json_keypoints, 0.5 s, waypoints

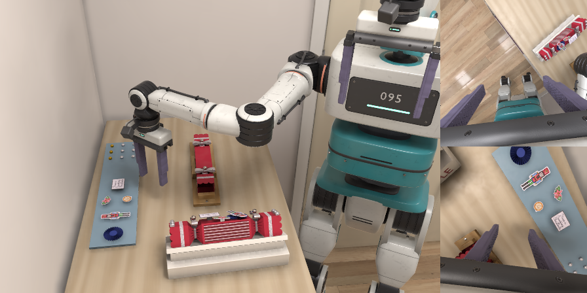R 352 -571 92, -1 0 -100, -18 -98 0, 66. L 372 -13 459, 0 0 -100, 0 -100 0, 128. Base. Camera 1179 25 856, -76 -35 -55, -42 91 0
{"right": {"points": [352.6, -570.2, 211.5, 359.4, -528.4, 91.4, 343.9, -612.6, 91.7]}, "left": {"points": [372.2, -12.8, 578.9, 372.3, -86.8, 458.9, 372.3, 61.2, 458.9]}, "base": [0.0, 0.0, 0.000]}

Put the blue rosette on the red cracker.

{"right": {"points": [495.6, -590.2, 190.6, 479.4, -550.8, 70.6, 512.0, -629.9, 70.7]}, "left": {"points": [372.3, -12.9, 578.9, 372.3, -86.9, 458.9, 372.3, 61.1, 458.9]}}
